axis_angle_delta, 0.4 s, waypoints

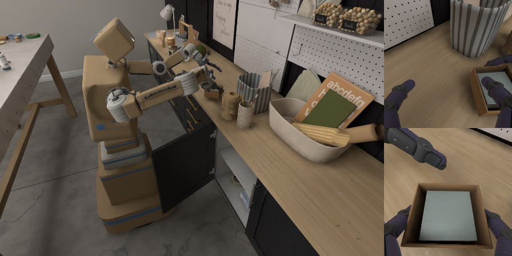R 627 18 779, 52 54 -66, 72 -70 0, 93, tips 0 -56 147, 0 54 147. L 689 105 843, 58 -58 -57, -71 -71 0, 107, tips 0 62 146, 0 -62 147. Camera 76 -1112 1428, 26 75 -60, 94 -35 -3

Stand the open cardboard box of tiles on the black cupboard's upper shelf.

right position: -9.6 -11.6 2.4; rotation: 0.12 0.10 0.99 1.8; gripper: 7.8; thumb: 0.0 1.8 0.0; index: 0.0 -2.9 -0.2
left position: 0.0 -0.1 0.0; thumb: 0.0 0.0 0.0; index: 0.0 0.0 0.0
